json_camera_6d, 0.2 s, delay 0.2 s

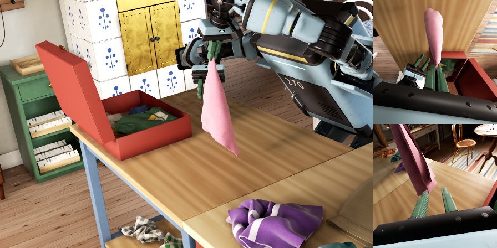R 67 -102 1832, -12 76 -64, -98 2 20, 31. L 79 -208 1644, -15 72 68, -94 12 -33, 3. Base. Camera 791, -11 -92 -38
{"right": {"position": [0.067, -0.102, 1.832], "rotation": [-0.164, -0.649, -0.743, -0.979, 0.016, 0.202], "gripper": 0.031}, "left": {"position": [0.079, -0.208, 1.644], "rotation": [0.320, 0.683, -0.657, -0.935, 0.117, -0.334], "gripper": 0.003}, "base": [0.000, 0.000, 0.000]}

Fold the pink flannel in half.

{"right": {"position": [0.070, -0.084, 1.806], "rotation": [-0.212, -0.724, -0.656, -0.936, -0.041, 0.348], "gripper": 0.028}, "left": {"position": [0.079, -0.208, 1.644], "rotation": [0.322, 0.683, -0.655, -0.935, 0.118, -0.336], "gripper": 0.001}, "base": [0.000, 0.000, 0.000]}
